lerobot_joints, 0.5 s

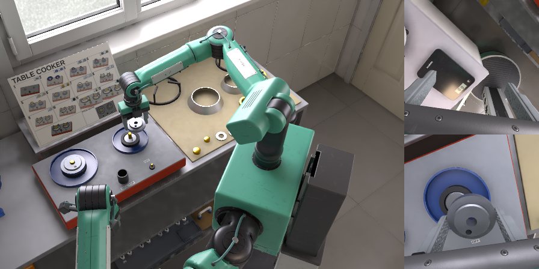R joints 100 45 -108 98 -84 79 -87, 611 -248 160, 0 0 -100, -67 -74 0, 73. L joints 102 70 -78 130 -72 105 -117, 406 311 322, 0 0 -100, 0 -100 0, 110. Torso joints 617. Base. Camera -18 764 1428, 22 -63 -75, -93 -36 3
{"right_j1.pos": 100.0, "right_j2.pos": 44.7, "right_j3.pos": -107.8, "right_j4.pos": 97.5, "right_j5.pos": -84.3, "right_j6.pos": 78.6, "right_j7.pos": -86.9, "right_grip.pos": 66, "left_j1.pos": 101.5, "left_j2.pos": 69.8, "left_j3.pos": -77.9, "left_j4.pos": 129.9, "left_j5.pos": -72.0, "left_j6.pos": 104.7, "left_j7.pos": -117.1, "left_grip.pos": 100, "t1.pos": 616.7, "forward.pos": 0.0, "left.pos": 0.0, "turn_left.pos": 0.0}

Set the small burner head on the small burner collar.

{"right_j1.pos": 97.9, "right_j2.pos": 40.8, "right_j3.pos": -107.4, "right_j4.pos": 93.4, "right_j5.pos": -84.8, "right_j6.pos": 77.5, "right_j7.pos": -112.4, "right_grip.pos": 57, "left_j1.pos": 101.4, "left_j2.pos": 69.9, "left_j3.pos": -78.0, "left_j4.pos": 130.0, "left_j5.pos": -72.0, "left_j6.pos": 104.6, "left_j7.pos": -117.1, "left_grip.pos": 100, "t1.pos": 617.6, "forward.pos": 0.0, "left.pos": 0.0, "turn_left.pos": 0.0}
